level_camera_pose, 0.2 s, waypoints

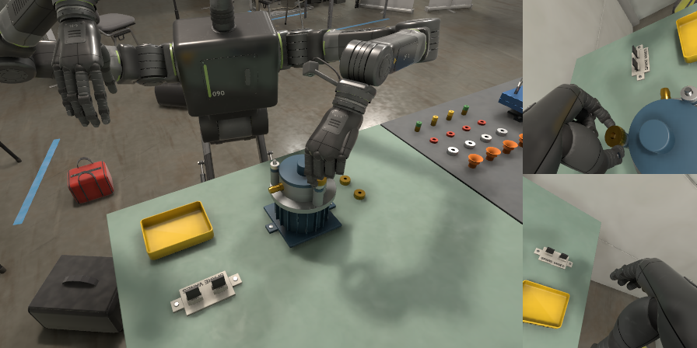R -299 288 559, 0 100 0, 17 0 -99, 96, tips 15 -12 123, 21 106 124, 4 106 125, -13 107 122, -28 104 102. L 94 437 500, 0 100 0, 62 0 78, 12, tips 14 -28 124, 16 -66 125, 7 -44 67, -10 -40 60, -21 -40 54. Base. Camera 1417, -3 65 76, 100 5 0
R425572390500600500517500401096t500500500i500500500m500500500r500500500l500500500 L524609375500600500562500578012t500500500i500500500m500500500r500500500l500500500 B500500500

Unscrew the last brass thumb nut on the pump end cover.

L523609375500600500523500597000t502490497i501510498m500500497r500500499l500499498
